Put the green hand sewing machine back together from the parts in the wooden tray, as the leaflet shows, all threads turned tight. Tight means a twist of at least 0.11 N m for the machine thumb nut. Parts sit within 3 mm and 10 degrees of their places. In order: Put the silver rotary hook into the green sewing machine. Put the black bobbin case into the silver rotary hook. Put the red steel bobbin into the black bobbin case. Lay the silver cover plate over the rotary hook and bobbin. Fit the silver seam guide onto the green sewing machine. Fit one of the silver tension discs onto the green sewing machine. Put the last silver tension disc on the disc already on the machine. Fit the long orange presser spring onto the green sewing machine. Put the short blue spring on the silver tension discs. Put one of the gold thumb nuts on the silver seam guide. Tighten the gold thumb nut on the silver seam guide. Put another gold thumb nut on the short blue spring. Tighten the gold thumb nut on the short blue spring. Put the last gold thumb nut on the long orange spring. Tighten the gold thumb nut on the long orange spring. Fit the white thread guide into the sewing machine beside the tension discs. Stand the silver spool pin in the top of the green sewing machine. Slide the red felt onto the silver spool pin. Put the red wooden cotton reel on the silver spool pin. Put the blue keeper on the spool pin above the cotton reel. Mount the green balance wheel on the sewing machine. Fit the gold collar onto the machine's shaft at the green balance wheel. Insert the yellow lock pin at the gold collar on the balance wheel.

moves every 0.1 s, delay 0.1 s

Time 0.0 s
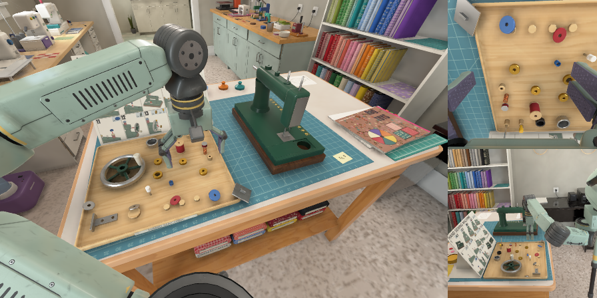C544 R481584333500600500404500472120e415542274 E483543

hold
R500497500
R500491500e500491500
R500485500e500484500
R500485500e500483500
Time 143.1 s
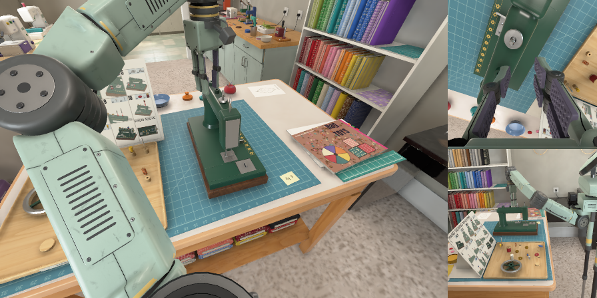C544 R484556375501600502424502435033e440534304 E483543

R452518490500511503500
R455520485501511504500e470510473
R457526484502511503500
R459530483502510502500
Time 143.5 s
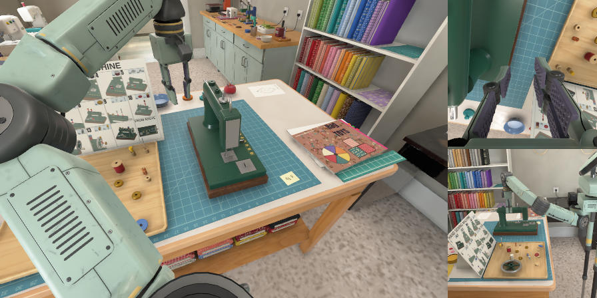C544 R463564371497600503414499449033e426540293 E483543

R464533483502509500500
R467536481503508500500
R471537478503507501500
R475537476502507501500e480512460
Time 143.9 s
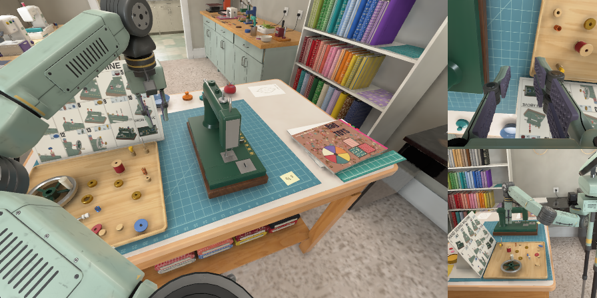C544 R448580363497600508408500461033e413551279 E483543

R477540474501506500500e483510458
R479538473501505500500
R483533477501504500500
R487525482500503501500
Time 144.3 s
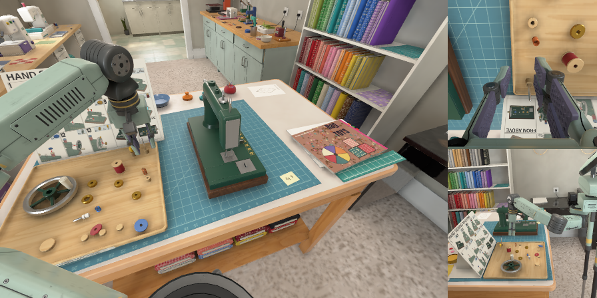C544 R438597352497599511405500470033e406558262 E483543

R494513490500502501500
hold
R500500500
hold
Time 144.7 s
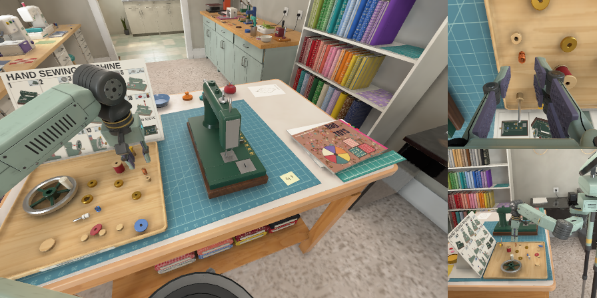C544 R435602349496599512404500472033e405560259 E483543

R500501500500500500492
R500510501
R500519501
R500520501
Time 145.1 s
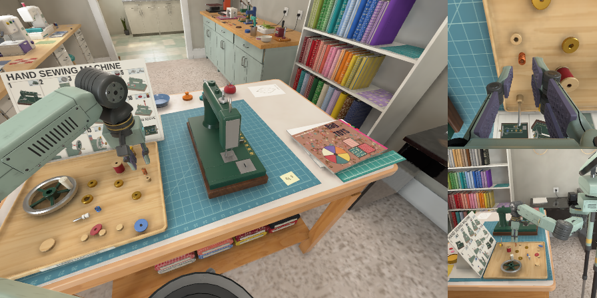C544 R435606349496599512404500472025e405563259 E483543

R500517500
R500515500
R500511500
R500506500
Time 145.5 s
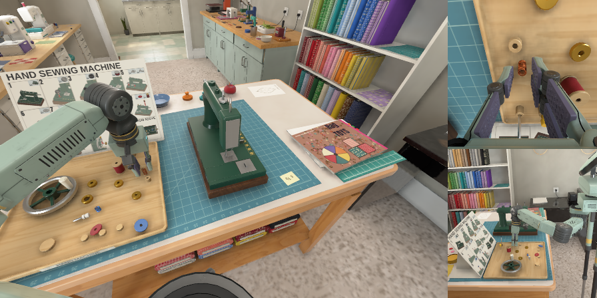C544 R435612349496599512404500472025e404566259 E483543

hold
hold
R500500500500500499483
hold
hold
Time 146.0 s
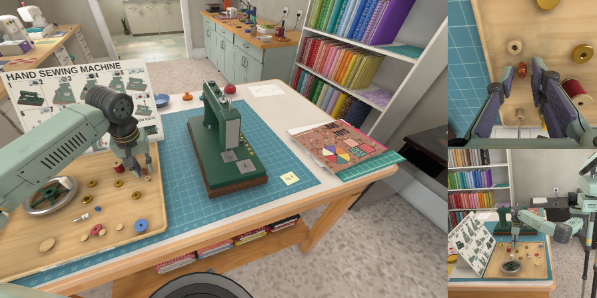C544 R435613349497599512404500472022e404566259 E483543

hold
hold
hold
hold
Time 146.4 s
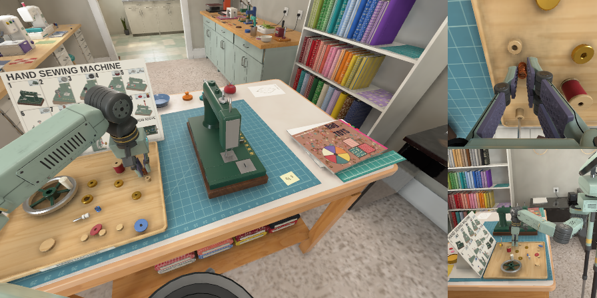C544 R435613349497599512404500472012e404566259 E483543

hold
hold
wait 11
R502485500
R507469501499501500500
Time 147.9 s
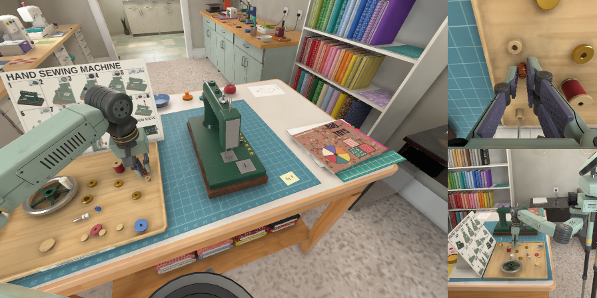C544 R435612349497599512404501472012e404565259 E483543

R519461502499504500500
R531460504500506500500
R537460504500507500500
R539462504499508500500
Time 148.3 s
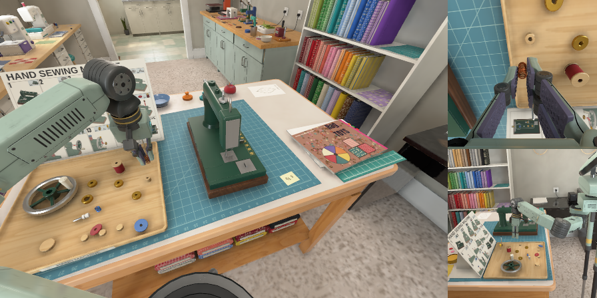C544 R445595350497599512402500478012e408555266 E483543

R540463505500509500500
R540464505500509499500
R540464504500509499500
R541464504500510500500
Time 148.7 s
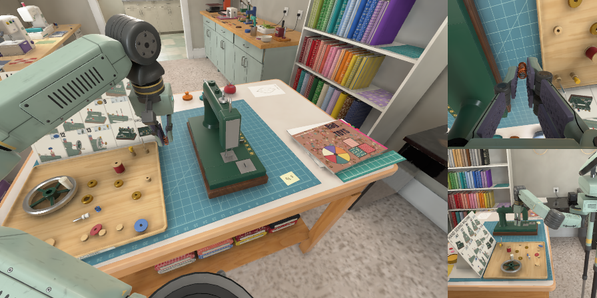C544 R463578352499599512400500491012e414546276 E483543

R542465505500510500500
R542466505500510499500
R541466505500509499500
R542465505500509500500e529476522
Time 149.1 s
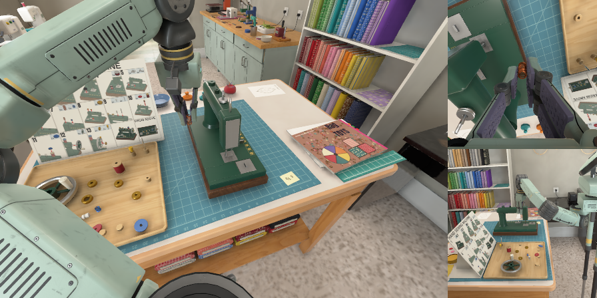C544 R481563353501599512400501507012e425536288 E483543

R541466505500510500500
R540468505500509500500
R532482504501507500500
R523497502501505499500e512501515
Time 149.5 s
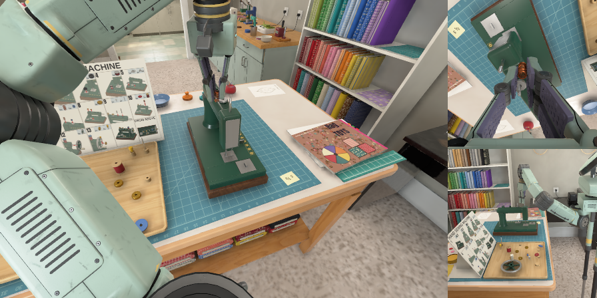C544 R499548355502599511402500520012e438528296 E483543

R510503501e503506510
R503502501
R500500500500500500500
R500500500
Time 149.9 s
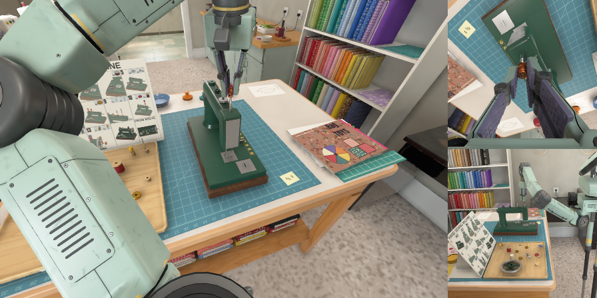C544 R504548355504599512403501524012e439530299 E483543

hold
R500501499
R500502498500500501500
R500503499
R500503500
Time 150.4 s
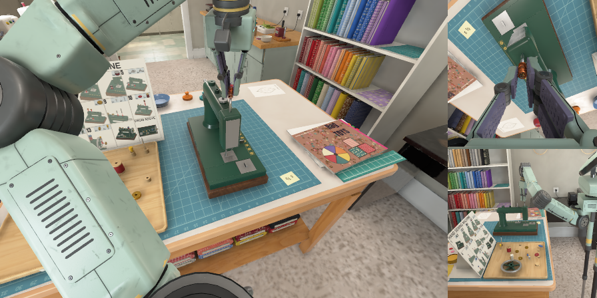C544 R504549355503599512403500524012e439530298 E483543

R500503500
R499503500
hold
hold
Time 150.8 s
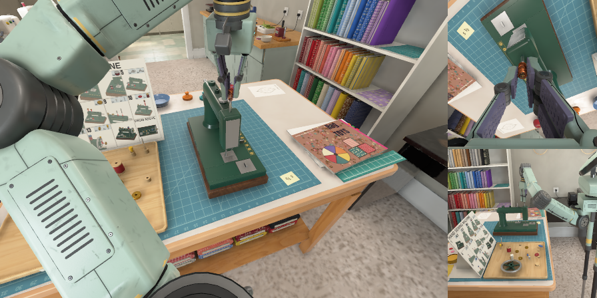C544 R504550355503599512403500523012e438530298 E483543

hold
R500510500
R500519500
R500520500
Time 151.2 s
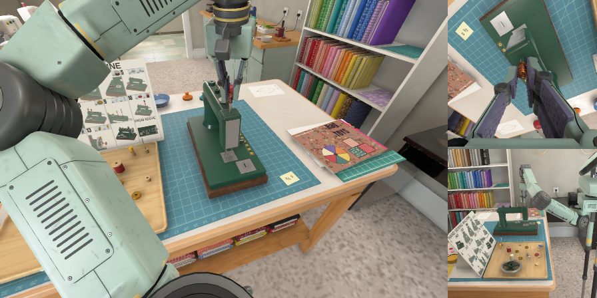C544 R503555355503599512403500523012e437532299 E483543

R501515500
R501508500
hold
hold
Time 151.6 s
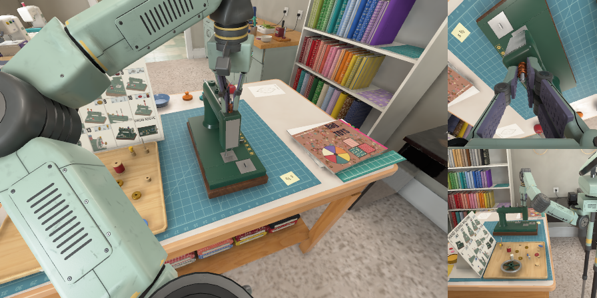C544 R504559355503599512403500523012e435534299 E483543

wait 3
R500500500500500500510
R500500500500500500507
hold
hold
